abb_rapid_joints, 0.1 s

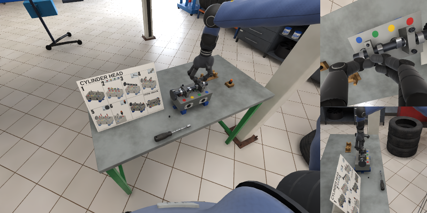R joints 110 51 -120 101 -74 9 58, 765 -400 976, 0 0 -100, 17 99 0, 0, tips 0 -10 159, 15 1 157, -15 15 161. Torso joints 728. Base. Head -12 49. Camera 132 -24 1540, 64 -13 -76, -21 -98 0
MoveAbsJ [110.2,50.8,-119.9,101.0,-73.9,9.1,58.0], vmax, fine, tool0;
g_MoveTo 0.0;
Set_thumb [0.0,-9.7,158.6];
Set_index [15.2,1.1,157.3];
Set_middle [-15.2,15.0,161.3];
Set_torso [728.1];
Set_base [0.0,0.0,0.0];
Set_head [-12.0,49.0];

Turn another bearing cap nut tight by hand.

MoveAbsJ [108.9,50.7,-117.9,100.7,-75.1,8.6,82.0], vmax, fine, tool0;
Set_thumb [0.0,2.7,149.2];
Set_index [15.2,-4.5,153.8];
Set_middle [-15.2,-0.9,152.3];
